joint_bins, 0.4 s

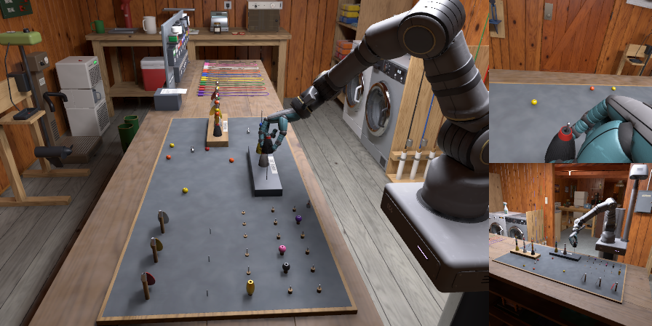R joints -11 30 -63 119 96 55 -65, 456 -211 141, 32 46 -83, 82 -57 0, 13, tips 13 22 105, 13 57 106, 6 37 57. Torso joints 582. Base. Camera 571 638 535, -5 -88 -46, -100 6 0

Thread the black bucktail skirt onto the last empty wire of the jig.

151 163 156 129 171 138 93 0 129 127 128 128 129 129 128 128 128 128 128 128 128
